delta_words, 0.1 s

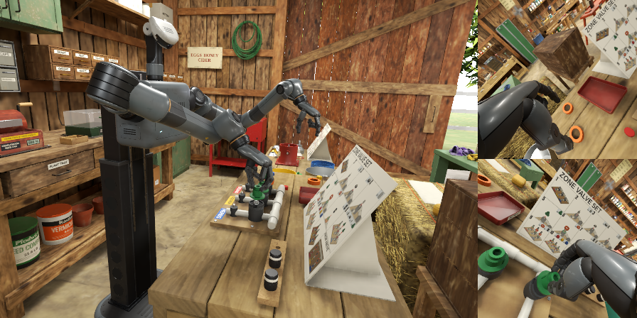R 76 297 835, 1 100 -3, 94 -2 -34, 17, tips 17 28 124, 25 61 124, 6 62 126, -14 43 57. L 323 176 1240, -1 100 0, -85 -1 53, 48, tips 17 -2 123, 28 -90 125, 6 -44 75, -13 -40 67. Base. Camera 431, 1 25 97, 100 -4 0

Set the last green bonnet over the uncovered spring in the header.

R left 2 down 4 away 2 tipnear 3 close 15t501513497i500495498m500491496r500500500 L right 0 open 1t500500500i500500500m500500500r500500500 B500500500
